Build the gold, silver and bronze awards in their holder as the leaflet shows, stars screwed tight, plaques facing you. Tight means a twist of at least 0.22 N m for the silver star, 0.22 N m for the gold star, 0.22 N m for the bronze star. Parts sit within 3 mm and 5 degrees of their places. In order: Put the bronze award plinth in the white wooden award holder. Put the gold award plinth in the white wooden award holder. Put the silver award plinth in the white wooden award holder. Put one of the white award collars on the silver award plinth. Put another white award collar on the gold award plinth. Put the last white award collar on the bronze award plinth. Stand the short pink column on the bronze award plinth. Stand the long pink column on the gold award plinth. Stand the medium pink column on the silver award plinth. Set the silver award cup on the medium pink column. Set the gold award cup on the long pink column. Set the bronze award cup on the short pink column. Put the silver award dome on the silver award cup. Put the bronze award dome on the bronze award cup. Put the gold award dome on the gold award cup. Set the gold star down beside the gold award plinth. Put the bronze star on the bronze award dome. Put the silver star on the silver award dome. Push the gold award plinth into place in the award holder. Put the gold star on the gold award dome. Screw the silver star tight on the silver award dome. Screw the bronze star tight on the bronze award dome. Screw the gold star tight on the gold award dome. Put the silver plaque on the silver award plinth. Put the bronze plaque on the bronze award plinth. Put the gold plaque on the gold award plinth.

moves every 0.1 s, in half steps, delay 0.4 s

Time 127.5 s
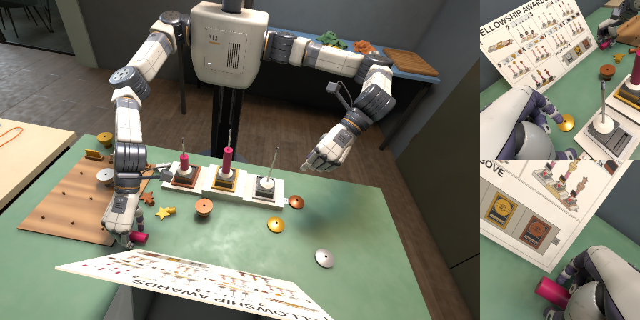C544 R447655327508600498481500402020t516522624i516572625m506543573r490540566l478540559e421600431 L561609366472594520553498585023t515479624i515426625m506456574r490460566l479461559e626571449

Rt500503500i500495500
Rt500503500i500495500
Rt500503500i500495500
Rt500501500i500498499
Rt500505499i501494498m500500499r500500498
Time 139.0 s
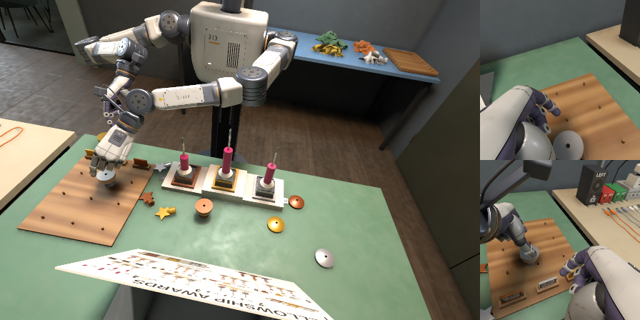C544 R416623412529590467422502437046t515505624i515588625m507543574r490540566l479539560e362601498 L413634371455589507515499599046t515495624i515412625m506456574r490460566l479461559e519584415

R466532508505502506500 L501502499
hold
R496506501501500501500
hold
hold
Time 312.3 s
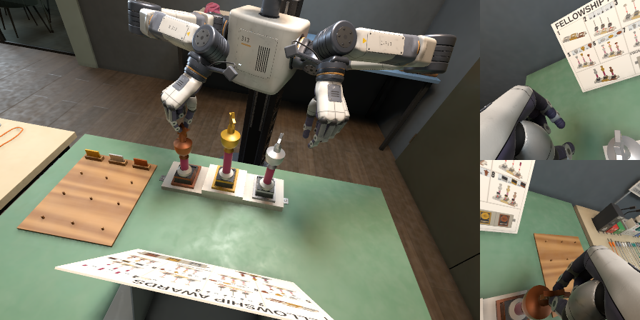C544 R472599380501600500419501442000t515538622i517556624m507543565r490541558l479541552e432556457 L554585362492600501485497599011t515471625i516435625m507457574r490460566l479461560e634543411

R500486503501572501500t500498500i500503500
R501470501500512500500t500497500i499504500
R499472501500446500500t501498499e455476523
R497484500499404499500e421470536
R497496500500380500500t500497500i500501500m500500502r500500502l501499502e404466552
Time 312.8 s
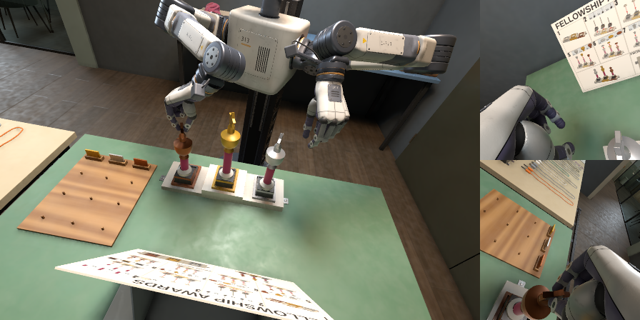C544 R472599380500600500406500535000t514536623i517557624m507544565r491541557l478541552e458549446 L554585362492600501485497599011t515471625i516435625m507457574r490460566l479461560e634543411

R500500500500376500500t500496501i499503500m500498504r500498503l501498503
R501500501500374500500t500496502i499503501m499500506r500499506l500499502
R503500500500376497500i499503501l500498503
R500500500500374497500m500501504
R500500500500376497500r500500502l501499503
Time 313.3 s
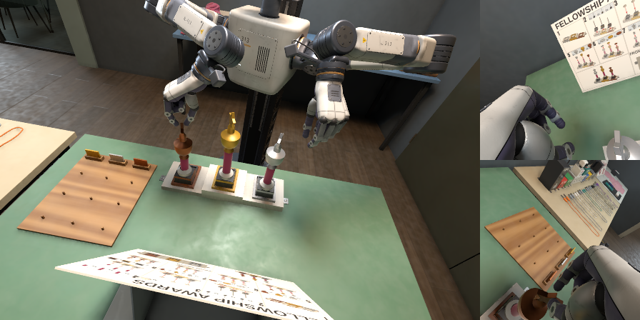C544 R472595380500600500403500478004t515533622i516561625m507543566r491541559l479541553e450542451 L554585362492600501485497599011t515471625i516435625m507457574r490460566l479461560e634543411

R500500500499380499500m500500502e422544554
R500500500499386499500m500501502r499500502
R500500500499390499500l500500501
R499500499500394497500
R497500497500394497500l500501501
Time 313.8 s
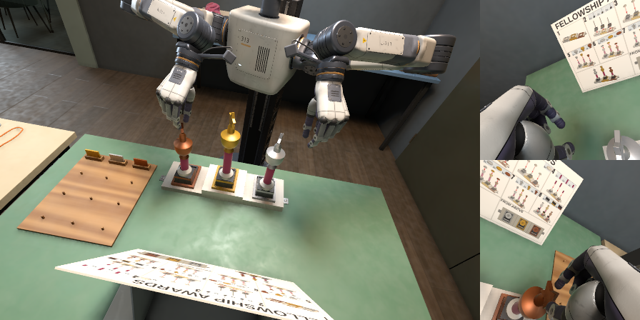C544 R472594380500600501470501405009t515529624i516564626m507543573r491540565l479538557e427545465 L554585362492600501485497599011t515471625i516435625m507457574r490460566l479461560e634543411

R499500496500392497500e512584466
R500500497499392499500e533586450
R500504500500424497500
R500502500499462499500
hold
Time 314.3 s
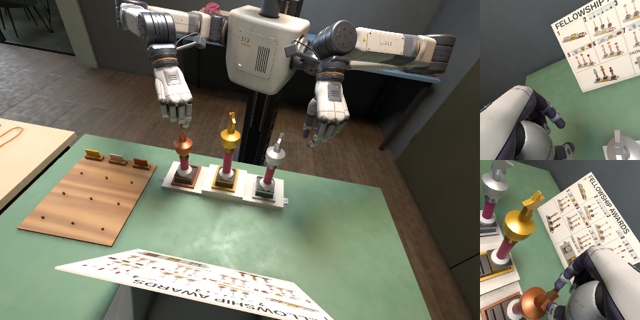C544 R472594380499600501556501417010t515529624i515564626m507544574r490540566l479539559e418558470 L554585362492600501485497599011t515471625i516435625m507457574r490460566l479461560e634543411

hold
hold
R501518499500486500500
R501532499500482500500t500505500i500495500
R500530500503520500500
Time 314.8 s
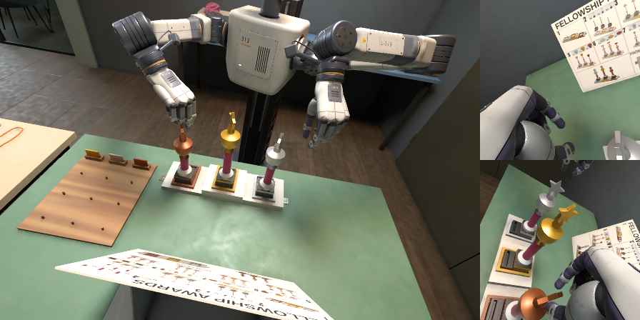C544 R472594380500600500586500449010t515529624i515564626m507544574r490540566l479539559e423569463 L554585362492600501485497599011t515471625i516435625m507457574r490460566l479461560e634543411

R497512500501572501500t500505500i500494500e465486536
R499502501500600500500t501499500i501494500e456466550
R500498503497606500500t502506498i501493498r500500499
R501500501500604500500t504521492i504479491m500500497r500500497l500500498
R500502500500604500500t506535484i507469482e504476499
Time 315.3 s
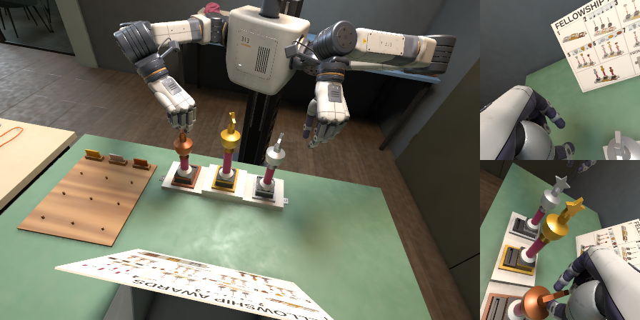C544 R472599380500600501583501445005t514532625i515560626m507544574r490540566l479539559e423572462 L554585362492600502485497599011t515471625i516435625m507457574r490460566l479461560e634543411

R500500500500606500500t506536481i507467480m500500497r500500497l501500497
R500498500500614500500t506534482m500500497r500500497
R500498500499618501500t506533483i507469482m500500497l501501498
R501498499500620503500m500500497r500500497l500501498e571464441
R501498499501622501500m500500497l500500498e584464437
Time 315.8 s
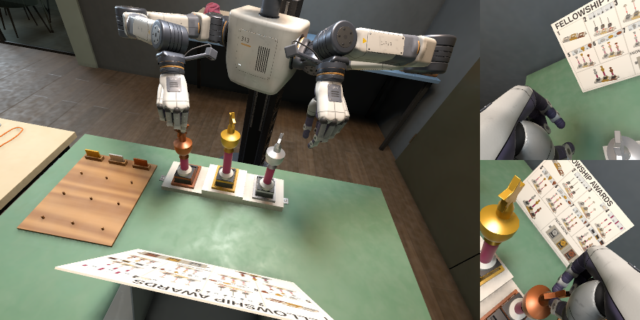C544 R472599380500600501512501401000t514537623i517555624m507544572r490540564l479539557e418563469 L554585362492600501485497599011t515471625i516435625m507457574r490460566l479461560e634543411

R500498500501622501500i507469481m500500497r500501497l500500498e594466439
R501498501501622501500e603454446
R500498503501620501500m500500497r500501498l500501498e608458451
R500498503501620501500t504521491i504480490m500500499r500500499l500500499
R500500503501620501500t501504499i501496499m500500501r500500501l500500501e614484455
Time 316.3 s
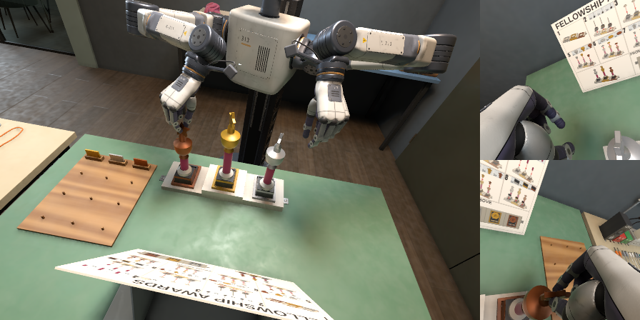C544 R472599380501600500425501434000t514538623i516555624m507544567r490540560l479540554e430557458 L554585362492600501485497599011t515471625i516435625m507457574r490460566l479461560e634543411

R500492500501600501500t500498500i500502500e607470473
R500476500501544501500t499497500i499504500r500500501
R500468500500478500500t501495500i499506500m500500502r500500501l500500501e488478511
R499476501499422499500t501494500i499507500m500499503r500499504l501499503e431480529
R499490501499390499500t501495501i499506501m500499505l501498503e408468545
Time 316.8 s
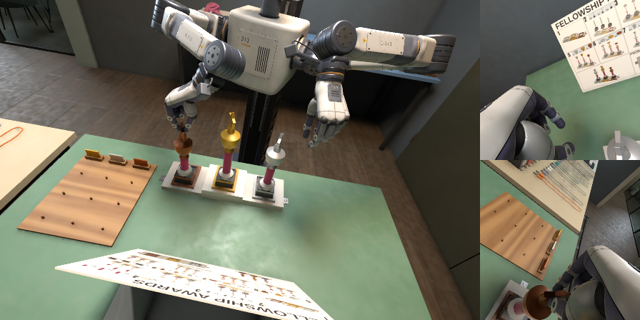C544 R472599380501600500404500527000t514536623i517556625m507544566r490540559l478540553e455550446 L554585362492600501485497599011t515471625i516435625m507457574r490460566l479461560e634543411

R499498501500378500500i499503501m499500505r500500504l501499503e402466557
R501500501500374500500m499499503r500501503
R503500500500374500500i500499500m500500502r500500502l500500502
R500500500499376499500m500500502r500500502
R500500500500374497500l500500502
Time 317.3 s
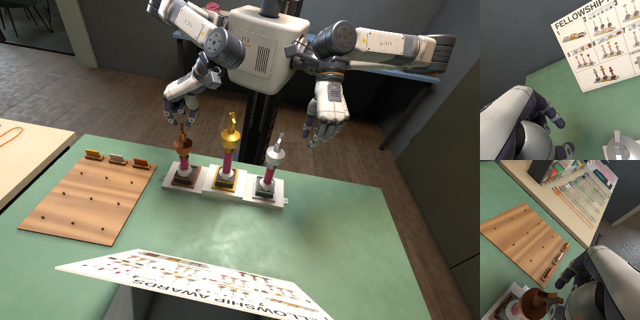C544 R472595380500600500401500488010t514529624i515565625m507543571r490540563l479539556e452543450 L554585362492600501485497599011t515471625i516435625m507457574r490460566l479461560e634543411

R499500501500376497500
R500500500499382499500e431548549
R499500499499388499500
R499500499499392499500
R499502499500394497500
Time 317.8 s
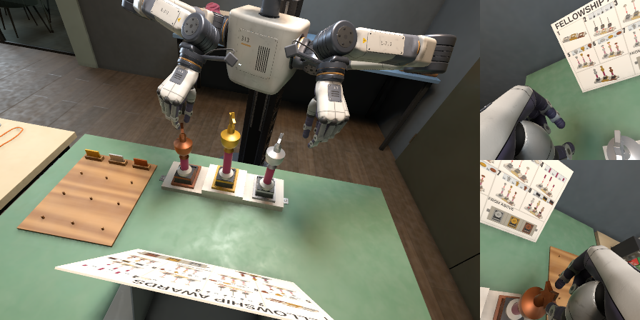C544 R472595380500600501460501408011t515528624i515565626m506543574r490540566l479539559e429544464 L554585362492600501485497599011t515471625i516435625m507457574r490460566l479461560e634543411

R500502497500392497500e501580477
R500500497500390497500e524590455
R500508497500398497500
R499526499500422497500
R500532500500472500500t500505500i500494500
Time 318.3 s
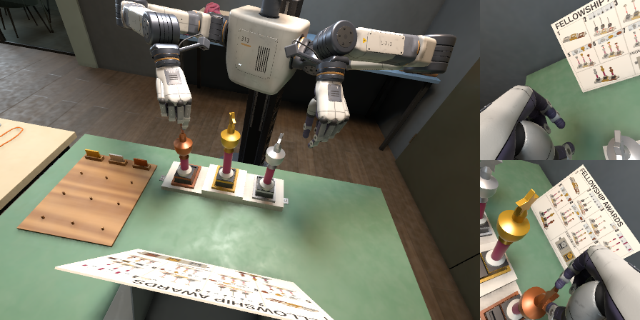C544 R472594380499600500549501413011t515528624i515565626m506543574r490540566l479539560e418557470 L554585362492600501485497599011t515471625i516435625m507457574r490460566l479461560e634543411

R500522503501538501500
R499506501500586503500i501494500
R500500503499604501500t501499500i501495500
R501500501499606501500t503511497i502486496m500500499r500500499l500500499
R501502501500604500500t505525490i505473487m500500497r500500497l500500497
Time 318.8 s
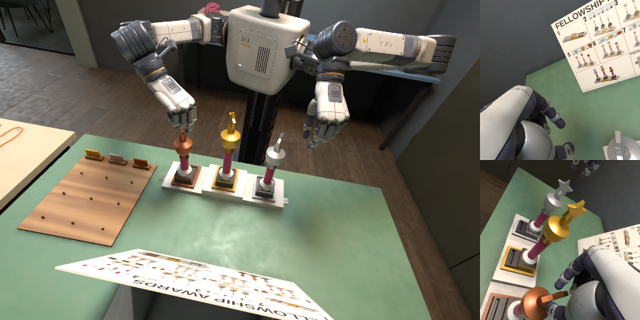C544 R472599380500600500588500452007t515530624i515562626m506543574r490540566l479539560e424571462 L554585362492600502485497599011t515471625i516435625m507457574r490460566l479461560e634543411

R501502499500606500500t507537481i508464478l501500497e509474495
R500500500500608500500t506534482i507469480m500500497r500500497
R500498500499614501500t506534483i507469482m500500497r500500497l501501497
R500498500499620501500t506533483i507469481m500500497
R501498499500622503500m500500497r500500497e577458441
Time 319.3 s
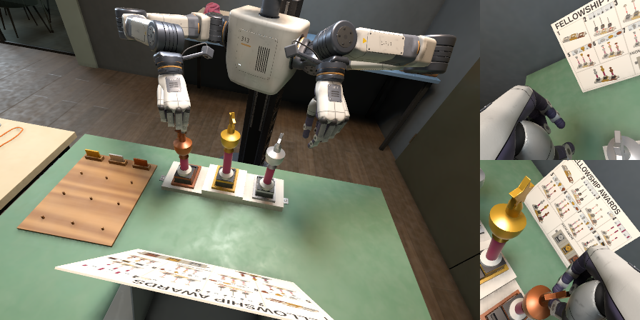C544 R472599380500600501522501403000t514536623i516554624m506543572r490540564l479539558e417565469 L554585362492600501485497599011t515471625i516435625m507457574r490460566l479461560e634543411

R501498499501622501500m500500497r500500497l500500498
R500498500501620501500e596458442
R500498503501620501500m500500497r500501497l500501498e605452448
R499498501501622501500t504529486i506471483r500501499e609462452
R501498501501620501500t502514495i503486494m500500499e610484454
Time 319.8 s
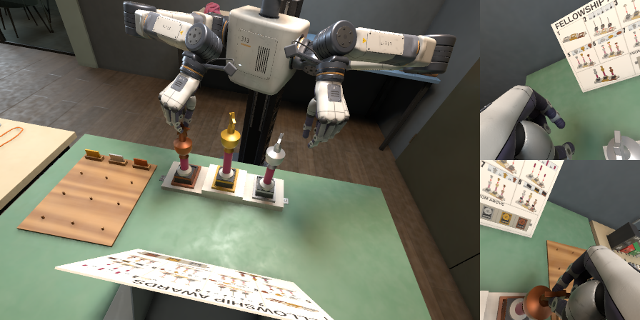C544 R472599380501600500433501426000t515537623i516554624m506544568r490540560l479540554e428558460 L554585362492600501485497599011t515471625i516435625m507457574r490460566l479461560e634543411

R501500501501618501500t500499500i500501500m500500502r500499501l500499501e617478464
R500486500501578501500t500498500i499503500m500500502r500499501e588468483
R500470500500518500500t500496500i499504500e531470501
R499470501500452500500t501495500i498506500m500500502r500500502l500500502e460482519
R497482503500408500500t501495501i498506500m500499504l500500504e420478534
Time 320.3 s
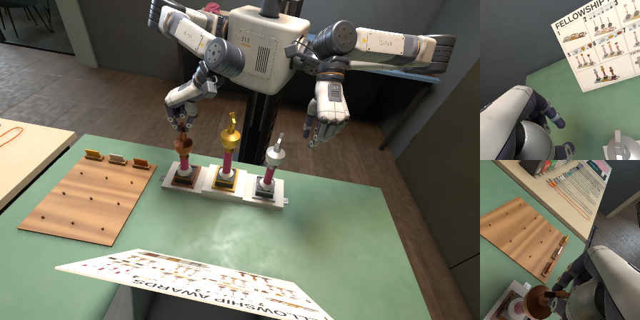C544 R472599380501600500401501516000t515536623i518555625m506544565r491541558l479541552e452550448 L554585362492600501485497599011t515471625i516435625m507457574r490460566l479461560e634543411

R497494500500384500500i498506500m500498504r499501504l501499503e405466551
R500498500499374499500i499503501m500499504r500500504l501499503
R501502501500374500500i500501500r500501503l501499502
R501500501499374499500r500500502l500500502
R500500500500374497500i500499500m500501501r500500502
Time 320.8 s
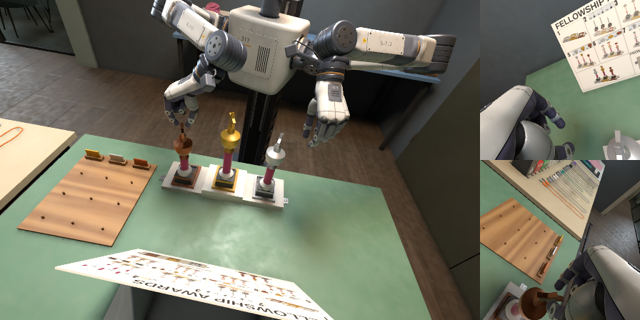C544 R472595380500600500400500501008t515530624i515563625m507543570r491540560l478540556e455544448 L554585362492600501485497599011t515471625i516435625m507457574r490460566l479461560e634543411

R500500500500374497500m500501501
R500500500499378499500m500501501l500500501e422544554
R500500500499386499500m500501501
R499500499499390499500
R499500499500394497500
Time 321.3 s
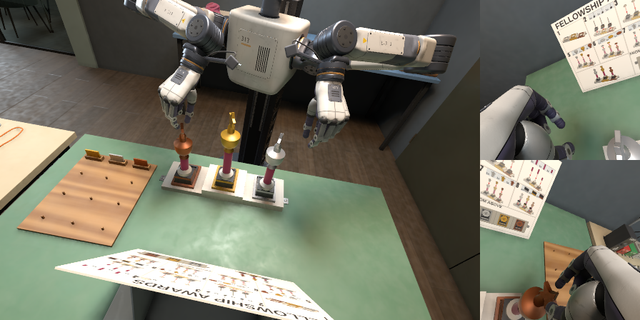C544 R472595380500600501449501414010t515529624i515565625m507543573r490540565l479539559e432543463 L554585362492600501485497599011t515471625i516435625m507457574r490460566l479461560e634543411

R497502497500394497500
R500500497500392497500e509586469
R500500497499390499500e531586451
R501502499500420497500
R501502499499460499500
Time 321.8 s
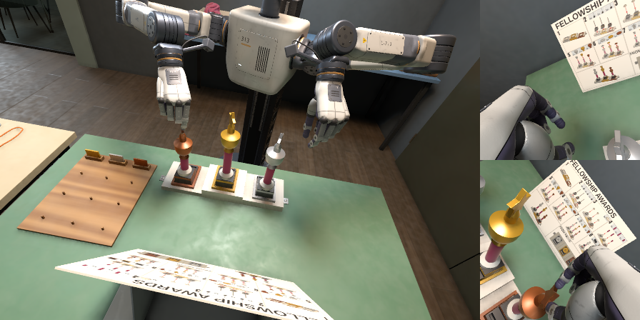C544 R472594380499600501539501408010t515529624i515565626m507544574r490540565l479539559e418555471 L554585362492600501485497599011t515471625i516435625m507457574r490460566l479461560e634543411

R500500500500490500500
hold
hold
R500518500500486500500
R500532500500480500500t500504500i501494500
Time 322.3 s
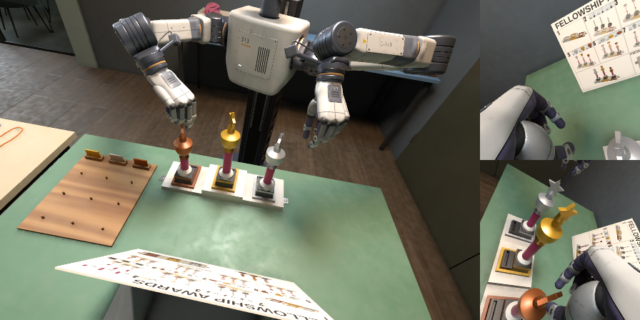C544 R472595380500600500586500449010t515529624i515565626m507544574r490540565l479539559e423569463 L554585362492600502485497599011t515471625i516435625m507457574r490460566l479461560e634543411

R500530500500518500500
R499512499501570501500t500504500i501494500
R499500501500602500500t500499500i500494500e459470544
R500498503500608500500t502506499i501493498
R501500501500606500500t504520493i504479491m500500498r500501498l500501498
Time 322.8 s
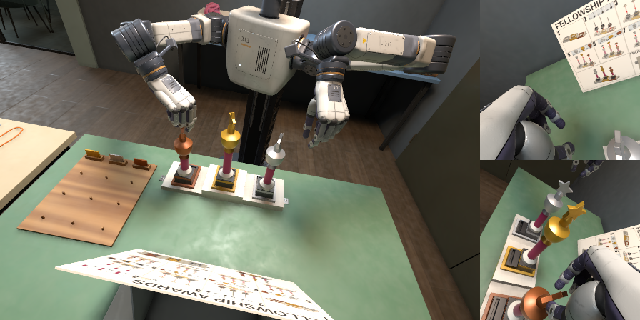C544 R472598380500600500589500455007t515530624i515562626m507544574r490540565l479539559e424571462 L554585362492600501485497599011t515471625i516435625m507457574r490460566l479461560e634543411

R500502500500604500500t506534484i507468482m500500497r500500497l501500497e504476499
R500500500499606501500t506535482i506468480m500500497l501501497
R500498500499612501500t507534483i505468481m500500497r500500497l501501497
R500498500499618501500i506469481m500500497r500500497
R501498499500620500500m500500497l500500498e571456444
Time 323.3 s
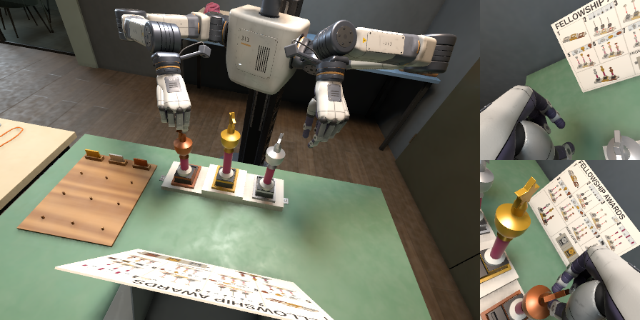C544 R472599380500600501529501404000t514535623i519555625m507544573r490541564l479539558e417565469 L554585362492600501485497599011t515471625i516435625m507457574r490460566l479461560e634543411

R501500499501620501500m500500497r499500497l500500498
R500498500501620501500e592468438
R501500501501620501500m500500497r500501497l500501498e602456445
R499498501501622501500e608456451
R499498501501622501500t505521491i504480490m500500499r500500499l500500499e609480452
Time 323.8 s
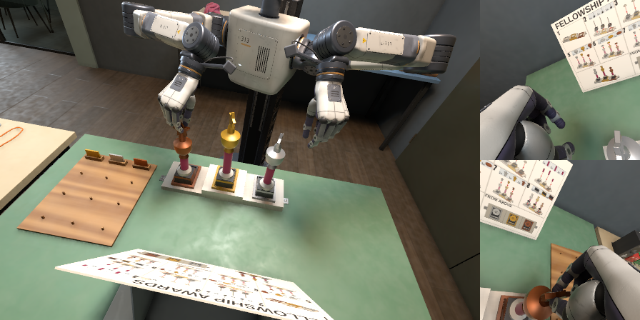C544 R472599380501600500439500421000t513537623i517554624m507544568r491540560l479540554e426559461 L554585362492600501485497599011t515471625i516435625m507457574r490460566l479461560e634543411

R501500501503622500500t501504499i501496499m500500501r500499501l500499501e616482459
R501494501501596501500t500498500i500502500m500500502e603470475
R501476501499542501500t500497500i500504500
R499468501500478500500t500495500i499506500m500500502r500500502l500500501e488478511
R497476503500424500500t502494500i499507500m500500502l501499502e436480528
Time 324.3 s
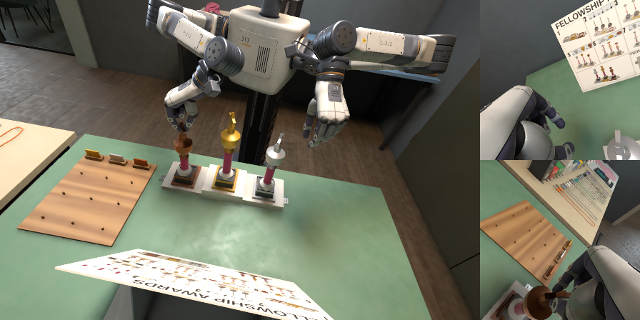C544 R472599380501600500400501508000t514537623i516554624m507544565r490541557l478541552e450551448 L554585362492600501485497599011t515471625i516435625m507457574r490460566l479461560e634543411

R499492501500392500500t502496501i499507501r500501504l501498503e412470544
R500498500499376499500i499503501m499500502r500500504e402464557
R500500500501374499500m499500502r500500504l500500502e396488559
R501500501500374500500m500500502r499500503l500500502
R500500500499376499500m500500502
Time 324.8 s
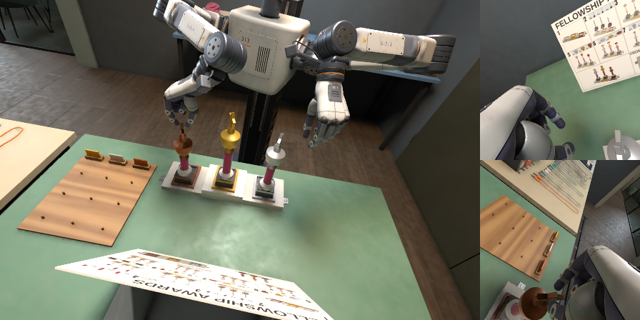C544 R472595380500600500400500509008t514530623i516563625m507544568r490540560l479539554e457545447 L554585362492600501485497599011t515471625i516435625m507457574r490460566l479461560e634543411

R500500500500376497500m500500502r500500502l500500502e405530562
R500500500500376497500m500500502
R500500500499382499500m500500502l500501501
R499500499499388499500m500500502e450554531
R497500497500392497500m500500502
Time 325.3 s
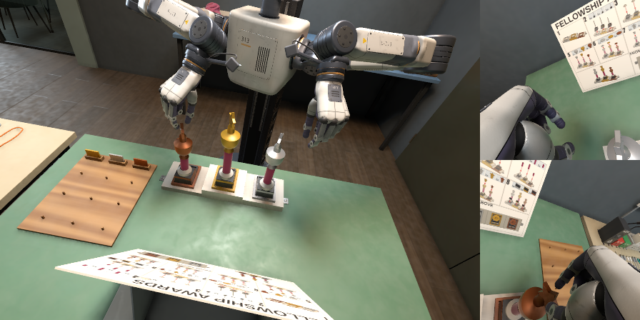C544 R472595380500600501442500419010t515529624i515565626m506544571r490540565l479538558e433543461 L554585362492600501485497599011t515471625i516435625m507457574r490460566l479461560e634543411

R500502497500394497500
R500500497500394497500e502576476
R500500497499390499500e524586455
R499510499500400497500
R500526500500424497500
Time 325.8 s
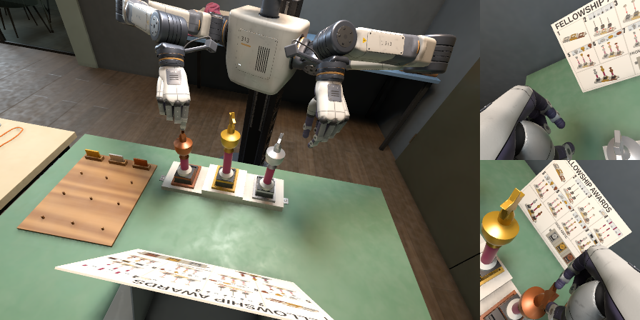C544 R472595380499600501533501406010t515529624i515565626m506544574r490540566l478539559e419554471 L554585362492600501485497599011t515471625i516435625m507457574r490460566l479461560e634543411

R500530500499472499500t500505500i501494500
R500522500500536500500
R499508501501586501500i501493500
R500500503500606500500t501500500i500497500
R501500501499608501500t503512496i502486495m500500499r500500499
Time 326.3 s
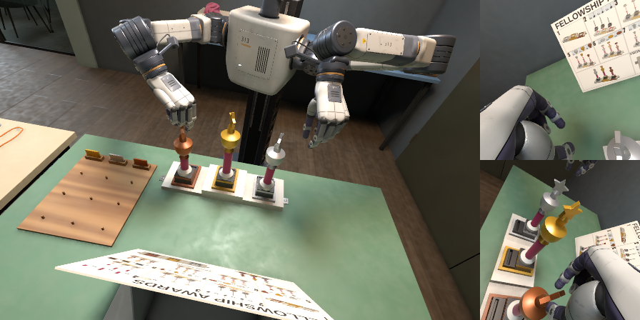C544 R472597380500600500589500454010t515529624i515564626m506544574r490540566l478539559e423570462 L554585362492600502485497599011t515471625i516435625m507457574r490460566l479461560e634543411

R501502501499606501500t505526490i505473487m500500497r500500497l501501498
R500500500500604500500t506537482i507463478e512478489
R500498500500608500500i507468481m500500497r500500497l501500497
R501498499500614500500i507468481m500500497r500500497l500500498
R500498500500620503500m500500497r500500497l500500498e561462448
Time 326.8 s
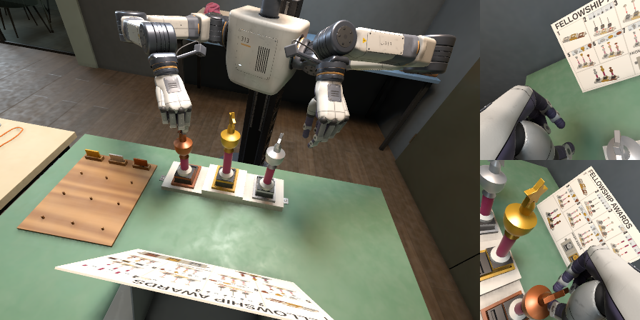C544 R472599380500600501539501408001t514534624i516557625m506544574r490540566l478539559e418567469 L554585362492600501485497599011t515471625i516435625m507457574r490460566l479461560e634543411

R500498500500622503500i507467481m500500497r500500497l500500498e577456441
R500498500500622503500m500500497r500500497l500501498
R500498500501622501500e598462441
R501498501501622501500i507467480m500500497r500501498l500501498e606454446
R499498501501622501500t504529487i506470483e608466451
